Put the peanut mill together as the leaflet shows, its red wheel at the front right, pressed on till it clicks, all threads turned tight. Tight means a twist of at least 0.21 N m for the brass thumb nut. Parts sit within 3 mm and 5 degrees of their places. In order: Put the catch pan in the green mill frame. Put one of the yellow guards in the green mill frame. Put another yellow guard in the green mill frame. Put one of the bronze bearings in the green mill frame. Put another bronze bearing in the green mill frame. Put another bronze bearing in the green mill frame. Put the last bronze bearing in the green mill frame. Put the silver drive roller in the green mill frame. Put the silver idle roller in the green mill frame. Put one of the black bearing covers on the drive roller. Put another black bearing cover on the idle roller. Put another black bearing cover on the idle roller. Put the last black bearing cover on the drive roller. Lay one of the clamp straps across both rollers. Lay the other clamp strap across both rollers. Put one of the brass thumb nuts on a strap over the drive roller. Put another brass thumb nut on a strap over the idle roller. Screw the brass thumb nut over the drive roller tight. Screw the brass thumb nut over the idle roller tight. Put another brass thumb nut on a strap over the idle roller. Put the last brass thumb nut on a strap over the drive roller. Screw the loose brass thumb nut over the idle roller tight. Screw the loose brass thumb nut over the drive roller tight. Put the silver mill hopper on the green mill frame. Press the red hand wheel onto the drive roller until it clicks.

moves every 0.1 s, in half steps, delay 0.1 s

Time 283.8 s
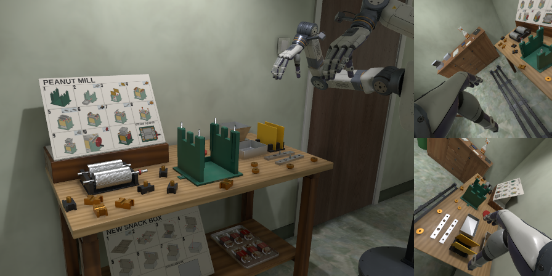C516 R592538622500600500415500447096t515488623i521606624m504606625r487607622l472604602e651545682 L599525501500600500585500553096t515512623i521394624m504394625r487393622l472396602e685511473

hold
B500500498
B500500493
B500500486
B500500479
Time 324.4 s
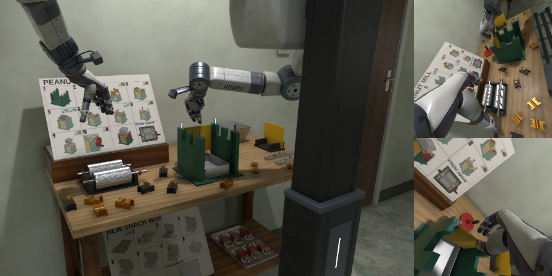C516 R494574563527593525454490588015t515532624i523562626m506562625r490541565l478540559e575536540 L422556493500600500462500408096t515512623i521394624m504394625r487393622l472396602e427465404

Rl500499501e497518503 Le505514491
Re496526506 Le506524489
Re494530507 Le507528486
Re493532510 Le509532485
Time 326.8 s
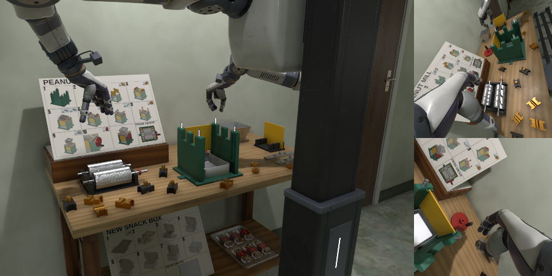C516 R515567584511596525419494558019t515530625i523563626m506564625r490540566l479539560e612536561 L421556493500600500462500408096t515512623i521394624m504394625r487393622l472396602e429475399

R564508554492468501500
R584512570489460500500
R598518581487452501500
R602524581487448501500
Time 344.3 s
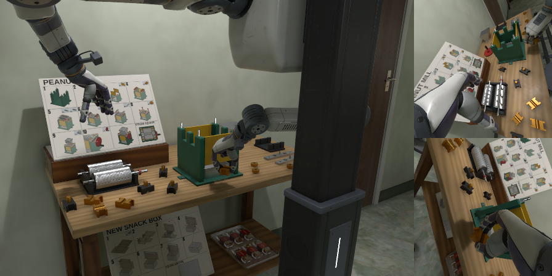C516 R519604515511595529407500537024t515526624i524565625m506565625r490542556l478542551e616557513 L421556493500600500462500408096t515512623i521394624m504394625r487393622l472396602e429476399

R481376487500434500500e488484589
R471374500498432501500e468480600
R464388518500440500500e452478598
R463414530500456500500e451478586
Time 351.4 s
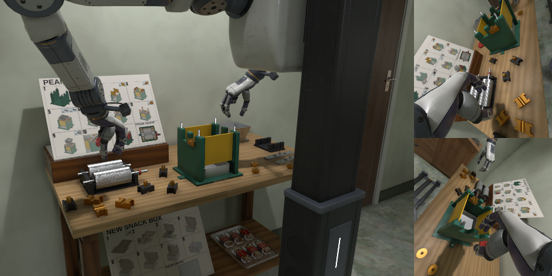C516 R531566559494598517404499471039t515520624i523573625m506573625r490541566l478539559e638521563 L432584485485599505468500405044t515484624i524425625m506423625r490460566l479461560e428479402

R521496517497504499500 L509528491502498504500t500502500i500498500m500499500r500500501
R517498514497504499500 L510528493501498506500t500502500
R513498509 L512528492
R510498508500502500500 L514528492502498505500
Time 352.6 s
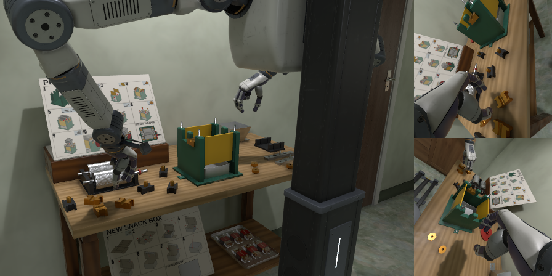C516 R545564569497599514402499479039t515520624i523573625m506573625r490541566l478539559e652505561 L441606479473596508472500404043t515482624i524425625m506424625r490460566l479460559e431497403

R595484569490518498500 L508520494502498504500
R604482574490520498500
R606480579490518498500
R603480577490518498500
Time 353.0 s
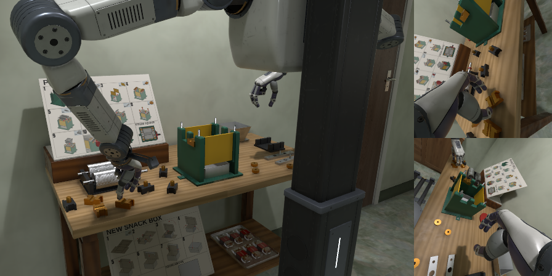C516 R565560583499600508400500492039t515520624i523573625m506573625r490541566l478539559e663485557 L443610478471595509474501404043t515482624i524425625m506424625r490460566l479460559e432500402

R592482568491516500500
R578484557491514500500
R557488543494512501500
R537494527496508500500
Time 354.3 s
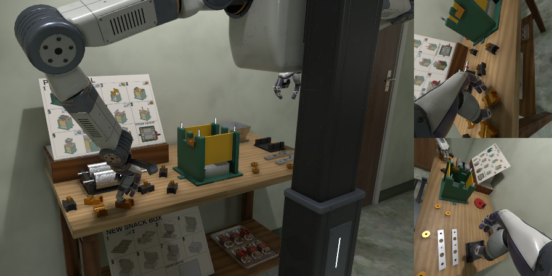C516 R586556598499600500400499504039t515520624i523573625m506573625r490541566l478539559e667472553 L442615478471595508473500404043t515482624i524425625m506424625r490460566l479460559e433504403

hold
hold
Lt500495500i500504500m500504500
hold
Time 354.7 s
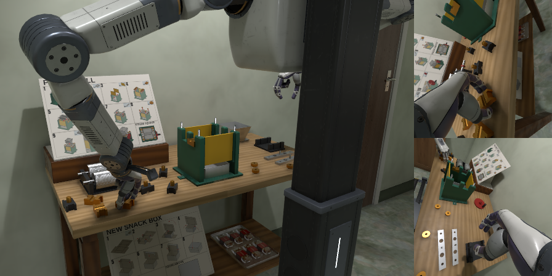C516 R586556598499600500400499504039t515520624i523573625m506573625r490541566l478539559e667472553 L442619478471595508472500404042t515482624i524425625m506424625r490460566l479460559e434507404

Lm500504500
Lt500497500i500504500m500504500
Lt500497500i500504500m500504500
Lt500497500i500504500m500504500
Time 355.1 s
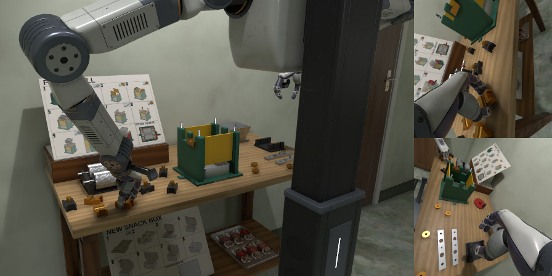C516 R586556598499600500400499504039t515520624i523573625m506573625r490541566l478539559e667472553 L442619478471595508473500404032t515477624i524430625m506430625r490460566l479460559e434507404

Lt500497500i500504500m500504500
Lt500502500i500504500m500504500
Li500504500m500504500
Lt499500500i500499500m500499500
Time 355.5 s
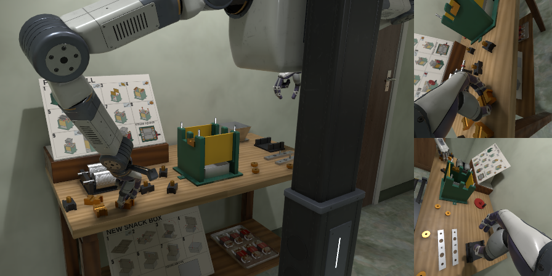C516 R586556598499600500400499504039t515520624i523573625m506573625r490541566l478539559e667472553 L442619478471595508473500404028t515477624i524434625m506434625r490460566l479460559e434507404

Lt500489498i499503499m500503499r500500499
Lt501479495i499507498m500507497r500500497l500500498
L499498498t503474492i499512496m500511495l501500497
L500486500m500512495r500500497
L500470500t502480494i499512497m499511496r500500497l501499498
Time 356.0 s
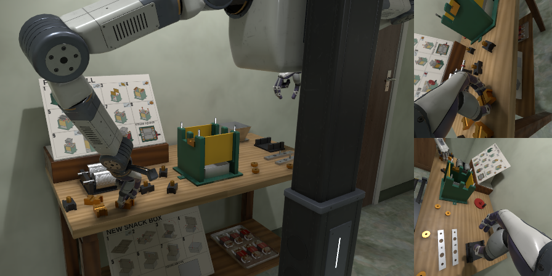C516 R586556598499600500400499504039t515520624i523573625m506573625r490541566l478539559e667472553 L442619478471595508473500404024t515473624i524434625m506434625r490460564l479460557e434507404

L498460501t501483496i498510498m499509497r500500497l500500498
L500460500t501484496i498509498r500500497l500500498
L502472499t501481494i498510497m500510496r500500497l500500498
Lt502478493i499511496m500510496l500499498
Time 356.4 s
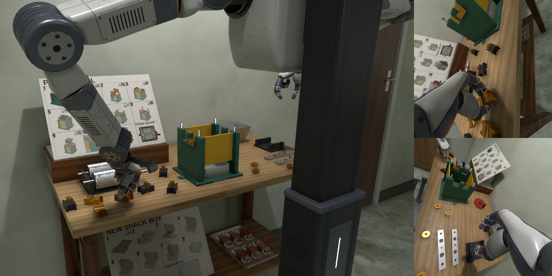C516 R586556598500600500400500504039t515520624i523573625m506573625r490541566l478539559e667472553 L442611478470595508472500404024t515474624i523435625m506435625r490460560l479460554e432500403

Lt502475492i499512496m500511496r500499497l500499498
Ll500499498
hold
L503496507500502500500m499512495r499499499l500499499
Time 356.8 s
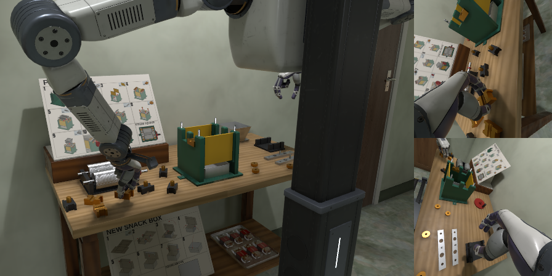C516 R586556598500600500400500504039t515520624i523573625m506573625r490541566l478539559e667472553 L442611478471595508473500404024t515474624i524435625m507435625r491459557l478459552e432500403

L511488519500506500500
L524474538500512500500
L534462555500518500500r500498499
L544452572500522500500
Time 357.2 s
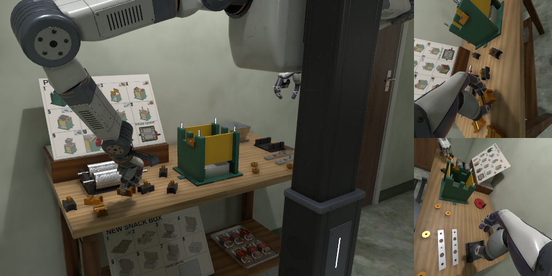C516 R586556598500600500400500504039t515520624i523573625m506573625r490541566l478539559e667472553 L445609482471595509469500405024t515474624i524435625m507435625r490458556l478458551e431500404

L554444585500528500500
L559440592500530500500e469494567
L557440588500530500500
L546450573498524501500
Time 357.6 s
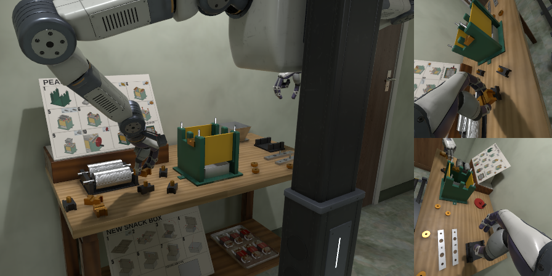C516 R586556598500600500400500504039t515520624i523573625m506573625r490541566l478539559e667472553 L455598498473595514453500412024t515474624i524435625m507435625r490457556l478458551e426499414

L534462555498518501500
L524474539500512500500
L518480529502510499500
L517480528501508497500
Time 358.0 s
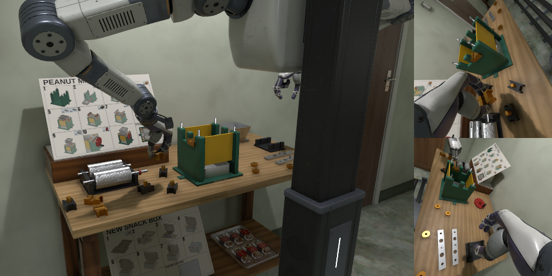C516 R586556598500600500400500504039t515520624i523573625m506573625r490541566l478539559e667472553 L463590510475595517440499420024t515474624i524435625m507435625r490457556l478458551e422498426

L518478529500510500500
L526472543500514500500
L539460562500520500500
L550446581500526500500
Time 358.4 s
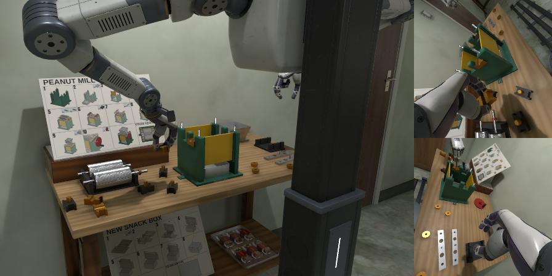C516 R586556598500600500400500504039t515520624i523573625m506573625r490541566l478539559e667472553 L467585518477595520434499425024t515474624i524435625m507435625r490457556l478458551e420497435

L556440591498528501500
L557440593498528501500e496460622
L555442587500528500500e503450619
L542460569500522500500
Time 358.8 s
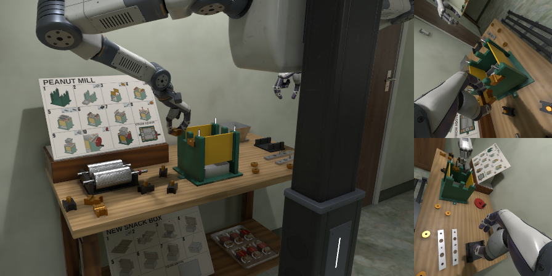C516 R586556598500600500400500504039t515520624i523573625m506573625r490541566l478539559e667472553 L477575533480595523422499437024t515474624i524435625m507435625r490457556l478458551e419492453

L530482548500516500500
L518508525500508500500
L507524510
L501526502
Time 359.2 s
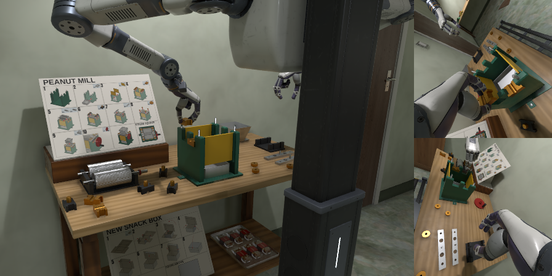C516 R586556598500600500400500504039t515520624i523573625m506573625r490541566l478539559e667472553 L484572544482595525415498447024t515474624i524435625m507435625r490457556l478458551e422488468

hold
L500502500
hold
hold
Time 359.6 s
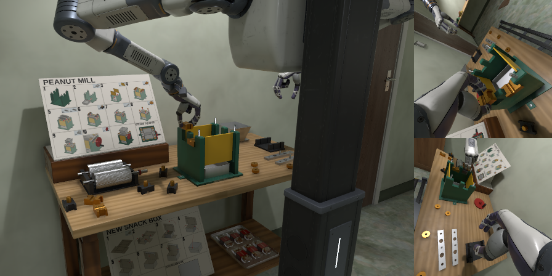C516 R586556598500600500400500504039t515520624i523573625m506573625r490541566l478539559e667472553 L484574544483595525415498447024t515474624i524435625m507435625r490457556l478458551e422489468

L500508500500502500500
L500518500
L500524500
L502526499
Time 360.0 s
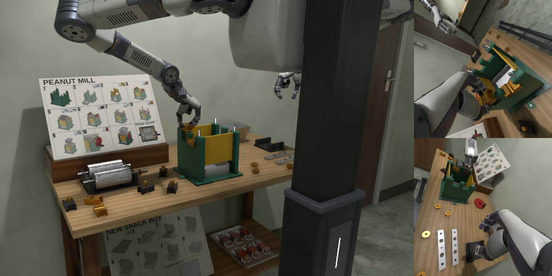C516 R586556598500600500400500504039t515520624i523573625m506573625r490541566l478539559e667472553 L484577544483595525415498448024t515474624i524435625m507435625r490457556l478458551e422491469

L502532499502500499500
L502538499
L502534499
L500528500
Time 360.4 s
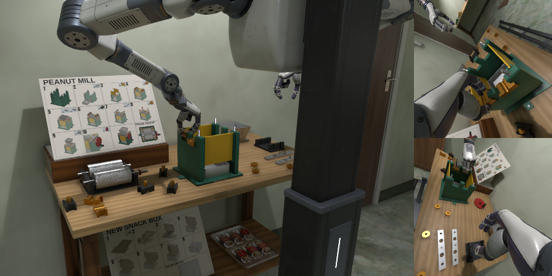C516 R586556598500600500400500504039t515520624i523573625m506573625r490541566l478539559e667472553 L485584545483595526415499448024t515474624i524435625m507435625r490457556l478458551e424496469

hold
hold
hold
hold
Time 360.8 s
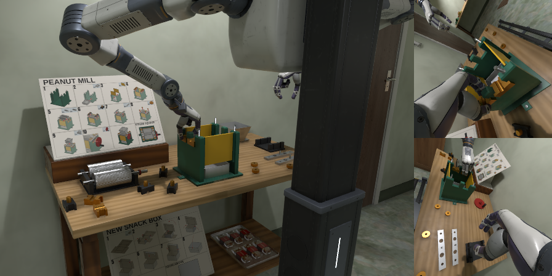C516 R586556598500600500400500504039t515520624i523573625m506573625r490541566l478539559e667472553 L485586545483595526415499448024t515474624i524435625m507435625r490457556l478458551e424497469

L500500500t501487497i499506499m499506498
Lt500499500i500500501m500501500
Lt500502500i500498500m500498500
L500498500t500504500i500496500m500496500
L500484500t500505500i500493500m500493500r500501502l500501501
L497464499t500501500i500498500m500497500l500500503
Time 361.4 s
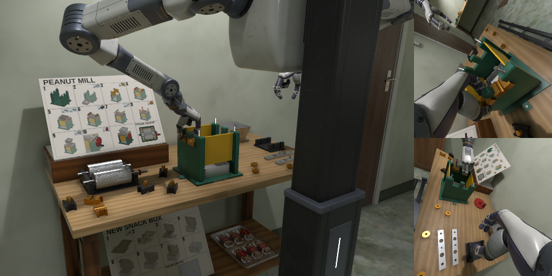C516 R586556598499600500400499504039t515520624i523573625m506573625r490541566l478539559e667472553 L485585545483595526415499448033t515478624i524431626m506431625r490457556l478458551e424497469

L484444490500494500500t500504500i500494500m500494500r500502506l501502505
L469440475500484500500r500501504l500501503
L438466451499468498500m500496500l501502504
L411498430499456498500r500500502
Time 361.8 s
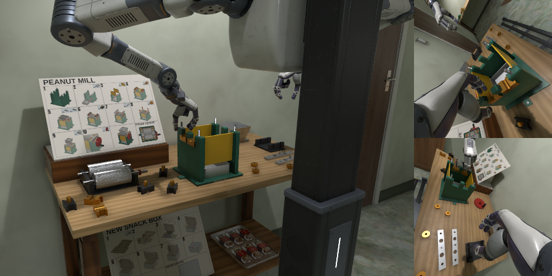C516 R586556598499600500400499504039t515520624i523573625m506573625r490541566l478539559e667472553 L480575542481595525419499442041t515481624i524425626m506425625r490459561l478460555e421492464

L397524417500452500500l501501503
L399532418500456500500r500500502
L417534428500464500500r500500502l500500502
L438528445500472500500r500500502e507496433
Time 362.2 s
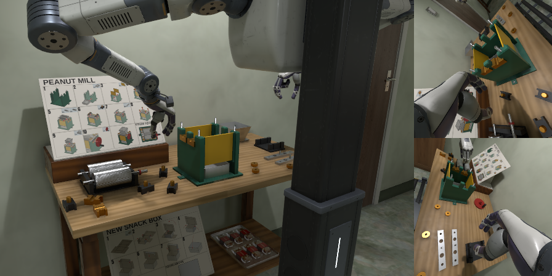C516 R586556597499600500400499504039t515520624i523573625m506573625r490541566l478539559e667472553 L460580526476595518440500420043t515482624i524425626m506424625r490459563l479461559e419495439

L459522462501482502500
L470518472499488503500r500501501
L476514476500492500500r500501501
L473516475500490500500
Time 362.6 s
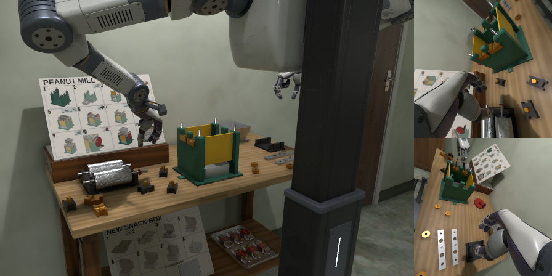C516 R586556598499600500400499504039t515520624i523573625m506573625r490541566l478539559e667472553 L452584517473595515451500413043t515482624i524425626m506424625r490460565l479461560e421494427

L461524463500486500500
L448536449500480500500
L431548430500474500500
L424558418500470500500
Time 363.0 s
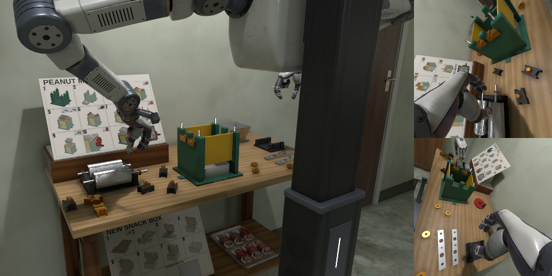C516 R586556598499600500400499504039t515520624i523573625m506573625r490541566l478539559e667472553 L443590509472595512461500408043t515482624i524425626m506424625r490460566l479461560e422494421

L418564412500470500500
L419568414500470500500
L424564420500472500500
L436556432500476500500
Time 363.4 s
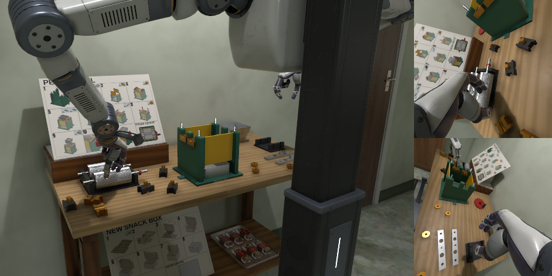C516 R586556598499600500400499504039t515520624i523573625m506573625r490541566l478539559e667472553 L425604490470595505483500401043t515482624i524425626m506424625r490460566l479461560e428497409

L453540449501482502500
L468528464501488502500
L485514481500494500500
hold
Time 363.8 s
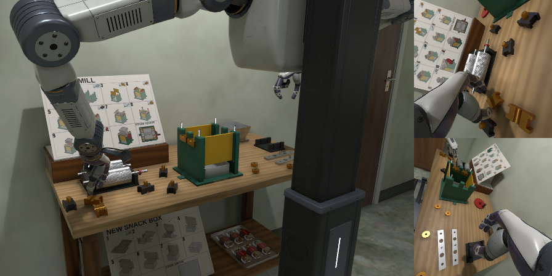C516 R586556598499600500400499504039t515520624i523573625m506573625r490541566l478539559e667472553 L418610482470595503492500400043t515482624i524425626m506424625r490460566l479461560e431500405

hold
hold
L499516503
L497534503501500502500e505528511
L499544503e509538511
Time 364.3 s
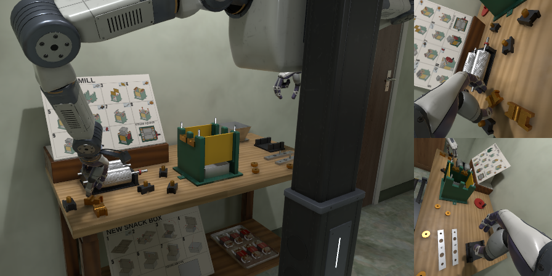C516 R586556598499600500400499504039t515520624i523573625m506573625r490541566l478539559e667472553 L418611482470595502492500400043t515482624i524425626m506424625r490460566l479461560e431501406

L499540503e510536508
L502526499e510524502
Le504510500
Lt500495500i500505500m500505500
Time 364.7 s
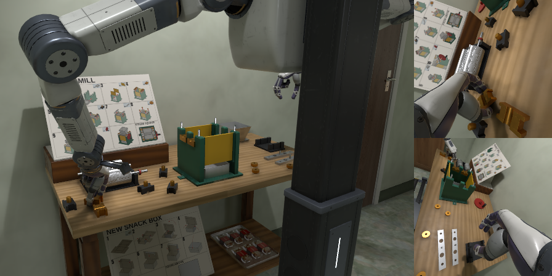C516 R586556598500600500400499504039t515520624i523573625m506573625r490541566l478539559e667472553 L417619483469595503492500400043t515482624i524425625m506424625r490460566l479461560e433508407

L500502500
Lt500495500m500505500
Lt500495500i500506500m500505500
Lt500496500m500505500
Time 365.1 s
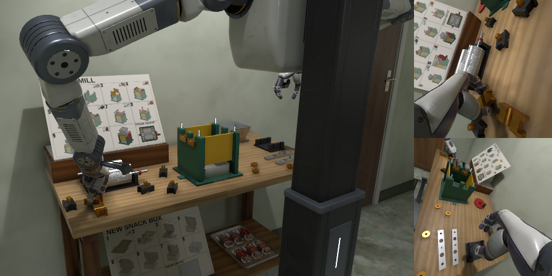C516 R586556598499600500400499504039t515520624i523573625m506573625r490541566l478539559e667472553 L418619483469595503492501400034t515478624i524429626m506429625r490460566l479461560e433508407

Lt500496500i500506500m500505500
Lt500501500i500506500m500505500
Li500506500m500500499
Lt500493499i500503499m500502499
Lt501481496i499506498m500506498r500500498l500500498
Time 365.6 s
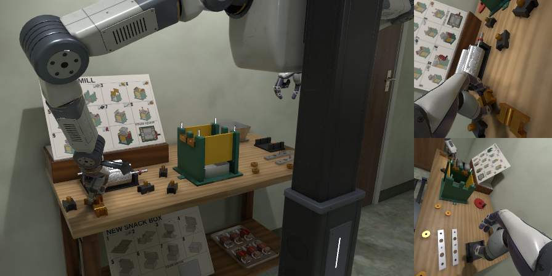C516 R586556598499600500400499504039t515520624i523573625m506573625r490541566l478539559e667472553 L418618483469595503492501400028t515477625i524435626m506434625r490460566l479461560e433508407

Lt502473492i499510496m499511496r500500497l501500497
Lt503473491i498513496m499512495
L499500498t503473491i498514496m499514495r500500497l501499497
L500486500r500500497
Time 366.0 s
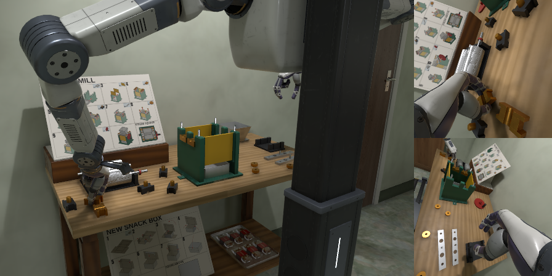C516 R586556598499600500400499504039t515520624i523573625m506573625r490541566l478539559e667472553 L418619483469595503492501400024t515473624i523434626m506434625r490460563l479461557e433508407

L498472501t502477493i499513497m500512496l500500498
L498460501t501480494i499511497m500510496r500500497l500500498
L500460500t501481494i499510497l500500498
L500472500t502478493i499511496r500499497l500499498
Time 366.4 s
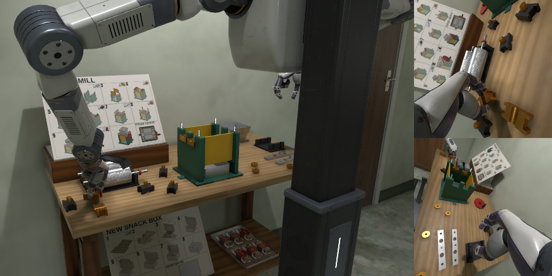C516 R586556598500600500400500504039t515520624i523573625m506573625r490541566l478539559e667472553 L417612482469595503492500400024t515474625i524435626m507435625r490460559l479460554e430502406

Lt502475492i498512496m499512495l500499498
L502498499t502473491i498513496m499513495
Lr499499499l500499499
Ll500499499
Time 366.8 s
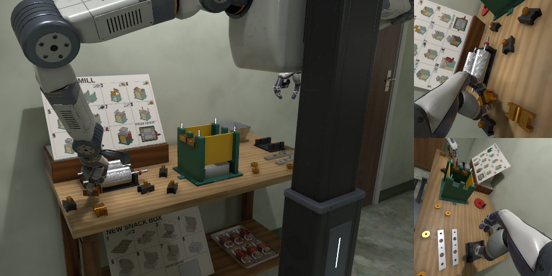C516 R586556598500600500400500504039t515520624i523573625m506573625r490541566l478539559e667472553 L417611483469595503492500400024t515474625i523435626m506435625r490459557l478459552e430500406

L505494506r499499499
L515486519500502500500
L529470540500508500500
L546456558500512500500
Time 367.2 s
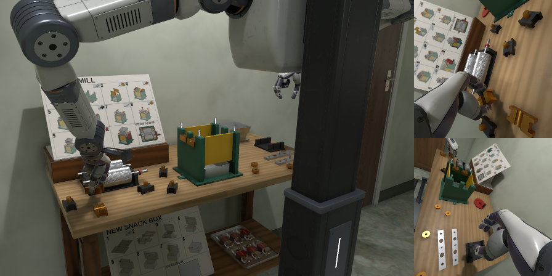C516 R586556598500600500400500504039t515520624i523573625m506573625r490541566l478539559e667472553 L419609485469595503491500400024t515474625i523435626m506435625r490458556l478458551e430500407

L558444575500514500500
L571436589500516500500
L578430594500518500500
L582428595500522500500
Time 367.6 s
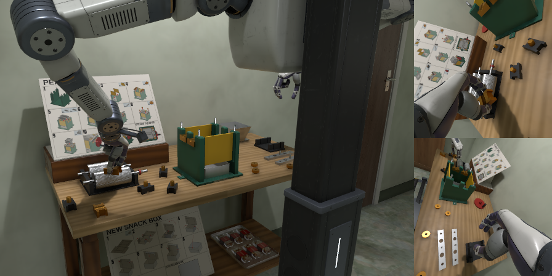C516 R586556598500600500400500504039t515520624i523573625m506573625r490541566l478539559e667472553 L431598500469595506481500402024t515474625i523435626m506435625r490458556l478458551e426497413

L585430591500526500500
L590430587500528500500
L591434580500530500500e483500569
L590438573500530500500
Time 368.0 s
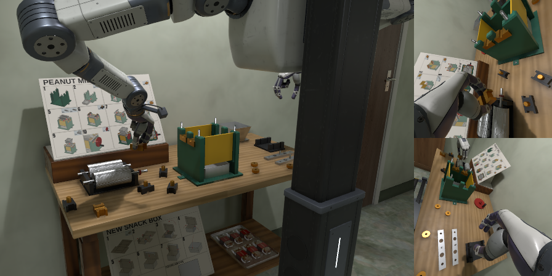C516 R586556598500600500400500504039t515520624i523573625m506573625r490541566l478539559e667472553 L449584518471595511464500407024t515473625i524435626m506435625r490458556l478458551e423498424

L580448560501528502500
L564460544500524500500
L546472530502518499500
L537476523502514499500
